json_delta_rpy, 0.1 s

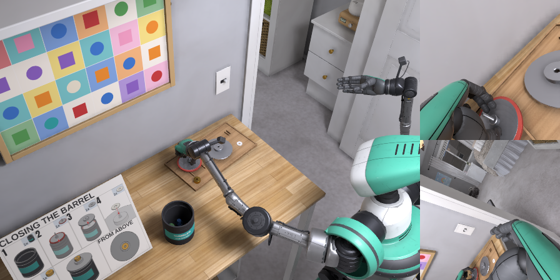R 448 -291 315, 50 86 -1, 79 -47 -39, 96, tips 15 -12 123, 21 106 124, 4 106 125, -13 107 122, -28 104 102. L 785 232 41, 9 -3 -100, -95 30 -10, 30, tips 14 -24 124, 24 -69 126, 6 -69 125, -10 -40 66, -21 -39 60. Base. Camera -101 1040 1394, 48 -50 -72, -71 -70 1

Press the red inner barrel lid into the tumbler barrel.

{"left": {"position": {"x": -0.2, "y": -0.2, "z": 2.6}}}
